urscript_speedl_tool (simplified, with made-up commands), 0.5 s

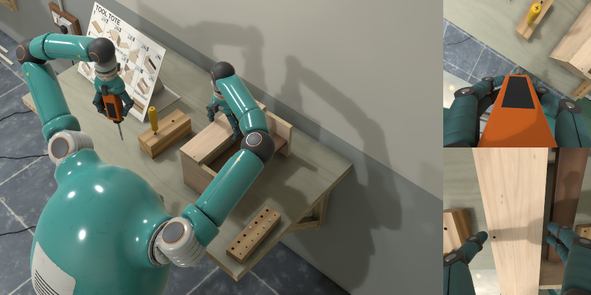R -32 1423 1324, 0 100 0, 73 0 -68, 99, tips 0 -59 146, 12 57 146, -12 57 147. L -359 1269 1254, 0 100 -1, 97 0 -24, 35, tips 0 26 144, 12 -26 146, -12 -26 146. Base. Camera 1605, -2 76 65, 100 3 0

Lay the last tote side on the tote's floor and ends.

right: speedl(in_tool([-0.001, 0.000, -0.042, 0.00, 0.00, 0.00]), a=5)
right: rq_move(54)
right: set_thumb([0.000, 0.000, 0.000])
right: set_index([0.000, 0.000, 0.000])
right: set_middle([0.000, 0.000, 0.000])
left: speedl(in_tool([0.000, 0.000, 0.000, 0.00, 0.00, 0.00]), a=5)
left: rq_move(215)
left: set_thumb([0.000, 0.000, 0.000])
left: set_index([0.000, 0.000, 0.000])
left: set_middle([0.000, 0.000, 0.000])
set_base([0.000, 0.000, 0.000])
